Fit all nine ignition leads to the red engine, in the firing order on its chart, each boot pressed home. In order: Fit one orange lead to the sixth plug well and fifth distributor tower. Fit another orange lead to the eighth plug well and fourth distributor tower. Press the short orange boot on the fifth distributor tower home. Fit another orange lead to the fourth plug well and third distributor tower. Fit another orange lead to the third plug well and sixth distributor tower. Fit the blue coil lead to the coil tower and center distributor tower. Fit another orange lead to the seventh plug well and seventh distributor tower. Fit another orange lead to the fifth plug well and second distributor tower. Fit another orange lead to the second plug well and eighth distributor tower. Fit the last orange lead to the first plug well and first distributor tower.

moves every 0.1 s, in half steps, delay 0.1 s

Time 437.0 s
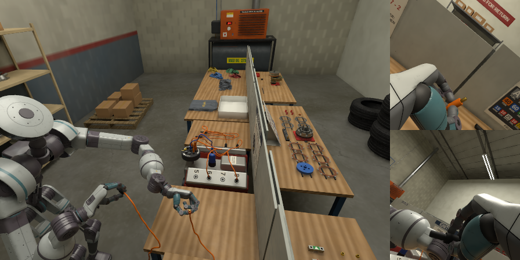C531 R400692428564550559535413536012t521544652i535576655m509576654e296780374 L484725416532534412406500466000t524452632i526424635m509444579e393715557

R495440480515504482500
R495444484513504482500
R497448484513504484500
R496448486513502484500
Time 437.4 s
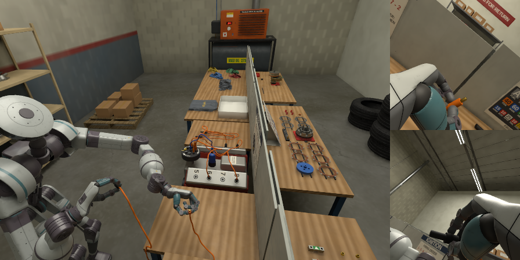C531 R399679424570536562525407526012t521544652i535576655m509576654e300780378 L484725416532534412406500466000t524452632i526424635m509444579e393715557

R497446484513502484500
R496446486513504484500
R496446490515504484500
R498446494515504484500
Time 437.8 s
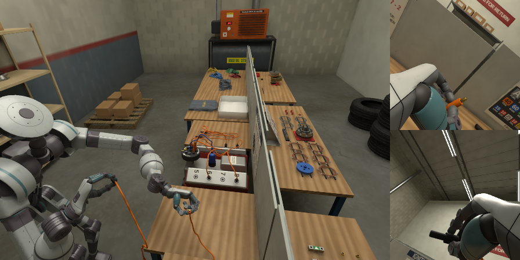C531 R399667421575522563515402516012t521544652i535576655m509576654e306780383 L484725416532534412406500466000t524452632i526424635m509444579e393715557

R498444496513504484500
R500444500513504484500
R500444500513504482500
R500444500515504482500e522490501
